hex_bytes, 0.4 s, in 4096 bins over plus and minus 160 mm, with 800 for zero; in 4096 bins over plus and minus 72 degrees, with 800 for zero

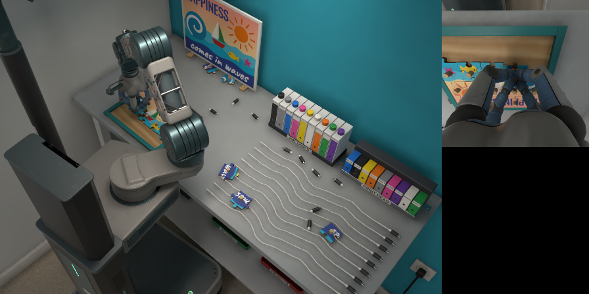R -307 1223 1200, 0 100 0, -3 0 100, 6, tips 0 -13 157, 12 0 157, 0 13 157, -13 0 157. Base. Camera 1270, 0 77 63, 100 -1 0

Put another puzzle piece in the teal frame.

8037F086D80080080EFFF8007F480A7FD8007F48007FD7F47F380080A800800800
